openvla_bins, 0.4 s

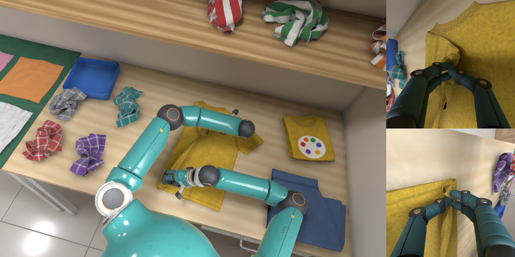R -103 210 1077, -66 22 72, -68 -58 -45, 0, tips 0 -5 142, 12 7 144, -12 8 144. L 88 -22 1238, -48 -10 87, 68 58 45, 0, tips 0 4 142, 12 -5 144, -12 -6 145. Base. Camera 1842, 6 -53 -84

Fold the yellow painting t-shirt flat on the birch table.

128 128 129 128 127 128 0 128 128 128 128 129 128 128 129 128 133 129 127 128 128 128 0 128 128 128 128 128 128 128 128 128 128 128 128
